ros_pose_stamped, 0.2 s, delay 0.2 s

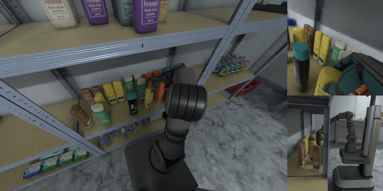R 408 -68 198, -15 49 -86, 93 36 5, 28, tips 13 17 104, 16 57 105, 3 58 105. Base. Camera 12 129 640, 61 -24 -75, -37 -93 0
pose: {position: {x: 0.4077, y: -0.0685, z: 0.1975}, orientation: {x: -0.541, y: -0.798, z: -0.168, w: 0.206}}
gripper: {position: 0.0283}
thumb: {thumb_x: 0.0125, thumb_y: 0.0165, thumb_z: 0.1044}
index: {index_x: 0.0164, index_y: 0.0569, index_z: 0.1051}
middle: {middle_x: 0.0030, middle_y: 0.0580, middle_z: 0.1052}
base: {forward: 0.0000, left: 0.0000, turn_left: 0.000}

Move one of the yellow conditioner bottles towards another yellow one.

pose: {position: {x: 0.4223, y: -0.0382, z: 0.2151}, orientation: {x: -0.593, y: -0.760, z: -0.175, w: 0.199}}
gripper: {position: 0.0136}
thumb: {thumb_x: 0.0153, thumb_y: 0.0479, thumb_z: 0.0935}
index: {index_x: 0.0166, index_y: 0.0367, index_z: 0.0978}
middle: {middle_x: 0.0036, middle_y: 0.0468, middle_z: 0.1014}
base: {forward: 0.0002, left: -0.0002, turn_left: 0.000}
